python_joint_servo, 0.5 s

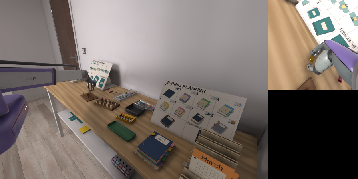R joints -55 77 293 -7 -41 12, 543 711 15, -1 0 -100, 68 74 -1, 34, tips 15 23 122, 24 72 123, 6 72 123, -9 31 79, -18 32 70. Torso joints 693. Base. Camera 345 -559 517, 46 80 -38, 87 -49 1
arm.servo_j([-0.964, 1.341, 0.293, -0.124, -0.709, 0.206])
arm.gripper.move(0.034)
arm.move_thumb(0.015, 0.023, 0.122)
arm.move_index(0.024, 0.072, 0.123)
arm.move_middle(0.006, 0.072, 0.123)
arm.move_ring(-0.009, 0.031, 0.079)
arm.move_little(-0.018, 0.032, 0.070)
torso.move(0.693)
base.move(0.000, 0.000, 0.000)

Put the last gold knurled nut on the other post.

arm.gripper.move(0.018)
arm.move_thumb(0.015, 0.031, 0.122)
arm.move_index(0.024, 0.064, 0.123)
arm.move_middle(0.006, 0.064, 0.123)
arm.move_ring(-0.009, 0.032, 0.077)
arm.move_little(-0.017, 0.033, 0.070)
